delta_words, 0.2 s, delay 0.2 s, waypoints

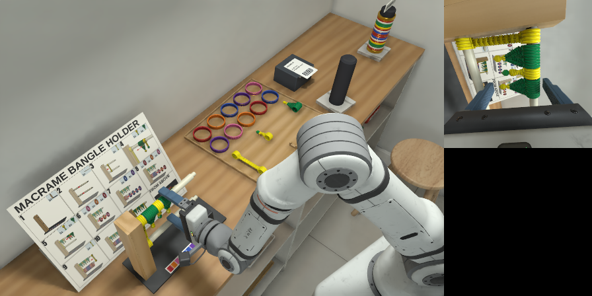R -135 811 505, -75 15 64, -10 -99 12, 95. Base. Camera 1015, 0 76 65, 100 0 0

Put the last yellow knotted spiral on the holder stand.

R right 11 up 1 near 8 ccw 1 B500500500
